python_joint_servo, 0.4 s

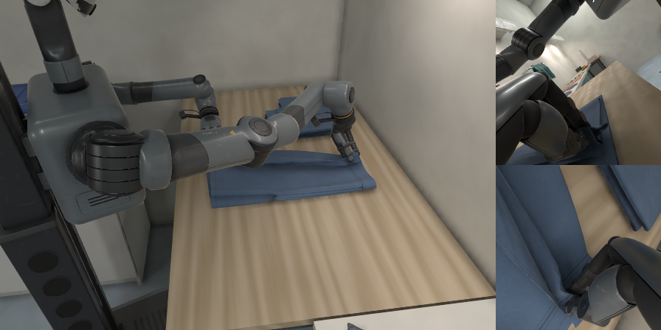R joints 76 8 -54 34 55 -70 -41, 745 -59 42, 15 -54 -83, 35 81 -47, 1, tips 17 33 125, 24 50 125, 6 51 125, -13 48 121. L joints 3 61 -13 115 130 -77 -81, 376 160 42, -13 -55 -82, 20 80 -57, 0, tips 14 -36 123, 24 -50 125, 6 -51 125, -13 -49 121. Torso joints 570. Base. Camera 76 -790 705, 33 74 -58, 90 -44 -4
right.servo_j([1.319, 0.148, -0.940, 0.586, 0.965, -1.218, -0.710])
right.gripper.move(0.001)
right.move_thumb(0.017, 0.033, 0.125)
right.move_index(0.024, 0.050, 0.125)
right.move_middle(0.006, 0.051, 0.125)
right.move_ring(-0.013, 0.048, 0.121)
left.servo_j([0.059, 1.063, -0.222, 2.005, 2.269, -1.345, -1.414])
left.gripper.move(0.000)
left.move_thumb(0.014, -0.036, 0.123)
left.move_index(0.024, -0.050, 0.125)
left.move_middle(0.006, -0.051, 0.125)
left.move_ring(-0.013, -0.049, 0.121)
torso.move(0.570)
base.move(0.000, 0.000, 0.000)

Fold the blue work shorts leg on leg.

right.servo_j([1.275, 0.221, -0.905, 0.717, 0.958, -1.256, -0.687])
right.gripper.move(0.000)
right.move_thumb(0.021, 0.065, 0.111)
right.move_index(0.022, 0.033, 0.117)
right.move_middle(0.006, 0.042, 0.120)
right.move_ring(-0.012, 0.048, 0.120)
left.servo_j([0.084, 1.117, -0.243, 2.072, 2.298, -1.278, -1.367])
left.move_thumb(0.020, -0.064, 0.111)
left.move_index(0.022, -0.032, 0.116)
left.move_middle(0.006, -0.042, 0.120)
left.move_ring(-0.012, -0.048, 0.120)
